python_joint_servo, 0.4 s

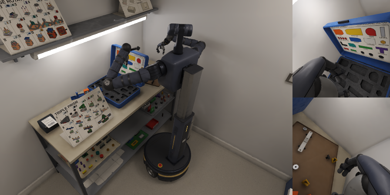R joints 62 69 -56 112 60 -72 31, 541 -337 293, 0 -11 -99, 99 15 -2, 45, tips 15 17 124, 24 77 126, 7 77 125, -10 40 66, -21 39 60. L joints 58 53 -31 133 69 -101 41, 438 202 388, -1 0 -100, -94 34 1, 21, tips 15 -29 125, 24 -65 125, 7 -65 125, -10 -41 66, -21 -39 60. Torso joints 842. Base. Camera -740 1014 1192, 57 -52 -64, -66 -75 2
right.servo_j([1.075, 1.205, -0.984, 1.962, 1.048, -1.256, 0.537])
right.gripper.move(0.045)
right.move_thumb(0.015, 0.017, 0.124)
right.move_index(0.024, 0.077, 0.126)
right.move_middle(0.007, 0.077, 0.125)
right.move_ring(-0.010, 0.040, 0.066)
right.move_little(-0.021, 0.039, 0.060)
left.servo_j([1.014, 0.925, -0.536, 2.324, 1.212, -1.758, 0.715])
left.gripper.move(0.021)
left.move_thumb(0.015, -0.029, 0.125)
left.move_index(0.024, -0.065, 0.125)
left.move_middle(0.007, -0.065, 0.125)
left.move_ring(-0.010, -0.041, 0.066)
left.move_little(-0.021, -0.039, 0.060)
torso.move(0.842)
base.move(0.000, 0.000, 0.000)

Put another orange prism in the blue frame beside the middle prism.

right.servo_j([0.948, 1.259, -1.070, 1.949, 0.920, -1.093, 0.718])
right.gripper.move(0.046)
right.move_thumb(0.015, 0.016, 0.124)
right.move_index(0.024, 0.076, 0.125)
right.move_ring(-0.010, 0.041, 0.066)
right.move_little(-0.021, 0.039, 0.059)
left.servo_j([1.013, 0.924, -0.537, 2.323, 1.211, -1.757, 0.714])
left.gripper.move(0.022)
left.move_thumb(0.015, -0.028, 0.125)
left.move_index(0.024, -0.066, 0.126)
left.move_little(-0.022, -0.039, 0.059)
